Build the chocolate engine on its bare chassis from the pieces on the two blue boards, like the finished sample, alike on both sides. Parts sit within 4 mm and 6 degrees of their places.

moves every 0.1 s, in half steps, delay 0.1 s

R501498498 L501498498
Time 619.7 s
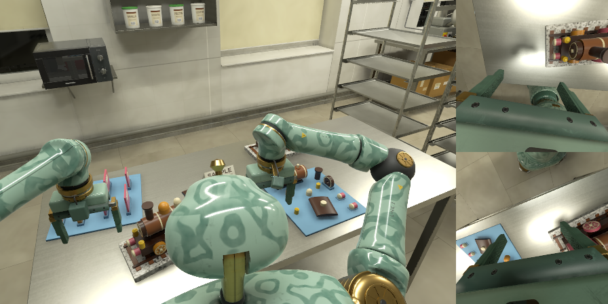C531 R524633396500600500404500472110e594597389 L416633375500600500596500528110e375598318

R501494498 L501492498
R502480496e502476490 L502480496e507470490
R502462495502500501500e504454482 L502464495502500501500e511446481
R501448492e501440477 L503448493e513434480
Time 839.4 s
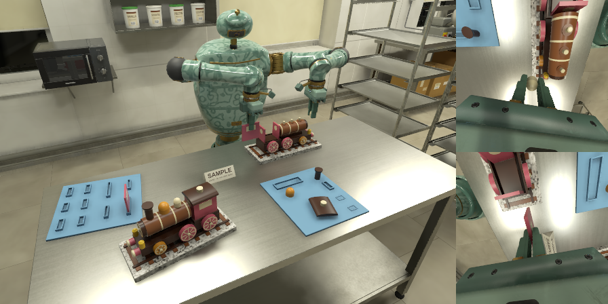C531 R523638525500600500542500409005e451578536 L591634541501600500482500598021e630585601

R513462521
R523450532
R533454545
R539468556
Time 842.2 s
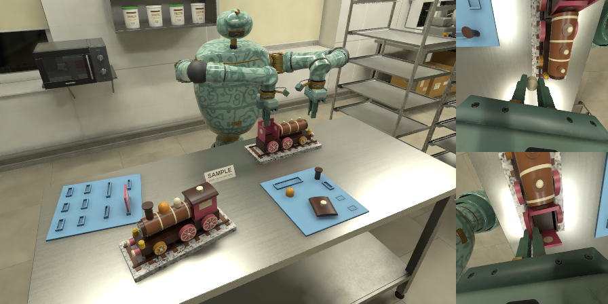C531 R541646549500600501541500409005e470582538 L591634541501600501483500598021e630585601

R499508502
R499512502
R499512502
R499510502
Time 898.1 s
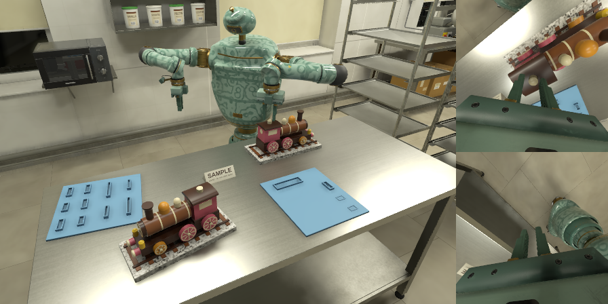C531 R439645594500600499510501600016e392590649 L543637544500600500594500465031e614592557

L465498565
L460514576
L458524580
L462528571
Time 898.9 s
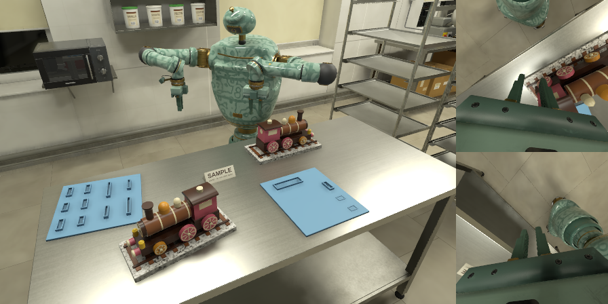C531 R439645594500600499510501600016e392590649 L530643569500600500594500465031e600590551

L498500504
hold
hold
hold
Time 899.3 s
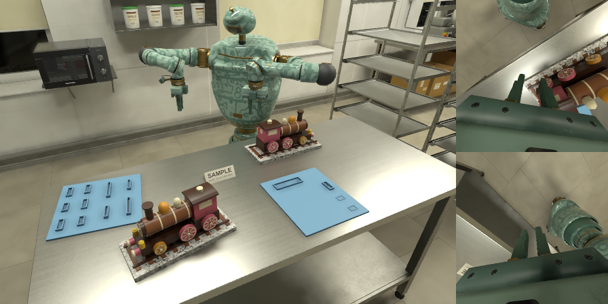C531 R439645594500600499510501600016e392590649 L530643569500600500594500465031e600590551

hold
hold
hold
hold
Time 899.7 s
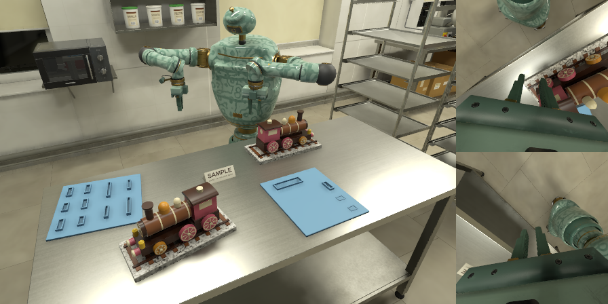C531 R439645594500600499510501600016e392590649 L530643569500600500594500465031e600590551

done
